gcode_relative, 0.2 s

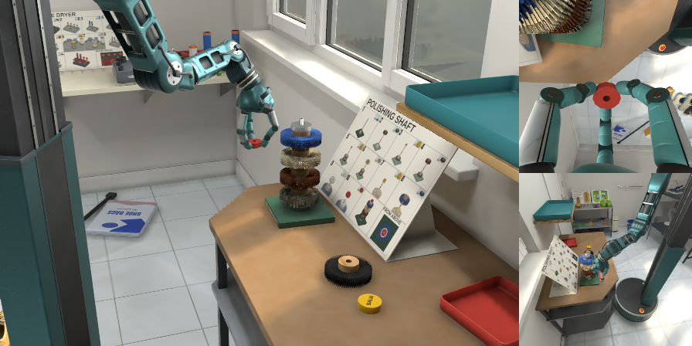R 313 389 166, 0 0 -100, -100 1 0, 32, tips 0 -24 152, 22 13 152, -21 12 152. Base. Camera 578 -1120 749, -15 90 -40, 99 16 0

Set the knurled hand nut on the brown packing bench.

G91 G1 X-0.2 Y0.2 Z-16.3 A0.0 B0.0 C0.0 S17.4
